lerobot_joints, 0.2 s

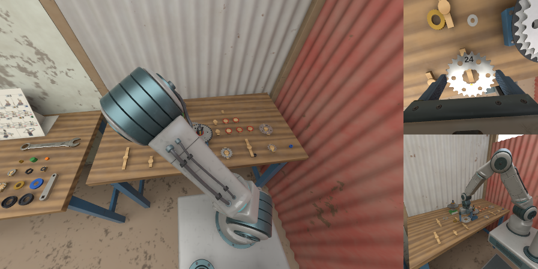R joints -65 35 -38 118 33 39 14, 422 243 92, 0 -2 -100, -17 -99 2, 100. Torso joints 566. Base. Head -7 52. Camera -2 141 730, 61 -7 -79, -12 -99 0
{"j1.pos": -65.0, "j2.pos": 35.0, "j3.pos": -38.2, "j4.pos": 118.2, "j5.pos": 33.2, "j6.pos": 38.7, "j7.pos": 14.5, "grip.pos": 91, "t1.pos": 566.1, "forward.pos": 0.0, "left.pos": 0.0, "turn_left.pos": 0.0, "pan.pos": -6.8, "tilt.pos": 52.3}

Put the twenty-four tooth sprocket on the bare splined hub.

{"j1.pos": -66.1, "j2.pos": 29.9, "j3.pos": -42.9, "j4.pos": 117.0, "j5.pos": 26.5, "j6.pos": 44.5, "j7.pos": 14.3, "grip.pos": 79, "t1.pos": 566.1, "forward.pos": 0.1, "left.pos": 0.0, "turn_left.pos": 0.0, "pan.pos": -6.8, "tilt.pos": 52.4}
